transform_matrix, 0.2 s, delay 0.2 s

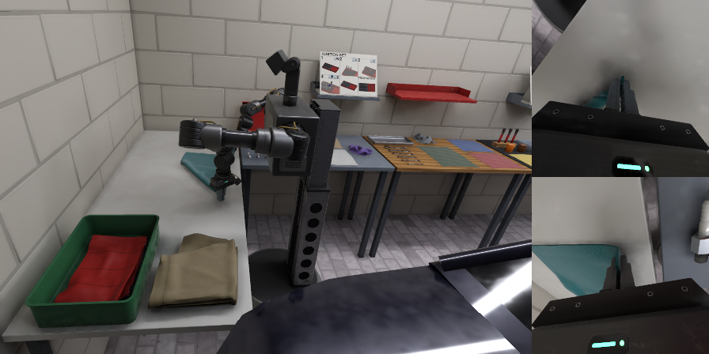R 278 -474 838, 36 10 -93, -93 11 -35, 3. L 346 64 831, 6 -7 -100, 79 61 1, 4. Base. Camera 346 1347 1626, -14 -87 -46, -99 12 7
right matrix: -0.071 -0.930 0.360 0.278 -0.989 0.113 0.096 -0.474 -0.130 -0.349 -0.928 0.838; gripper: 0.003
left matrix: -0.610 0.790 0.059 0.346 0.788 0.613 -0.068 0.064 -0.090 0.005 -0.996 0.831; gripper: 0.004
base: 0.000 0.000 0.000

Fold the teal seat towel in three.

right matrix: -0.042 -0.941 0.335 0.296 -0.991 0.082 0.106 -0.474 -0.128 -0.327 -0.936 0.844; gripper: 0.000
left matrix: -0.611 0.790 0.057 0.346 0.787 0.613 -0.067 0.064 -0.088 0.004 -0.996 0.831; gripper: 0.003
base: 0.000 0.000 0.001
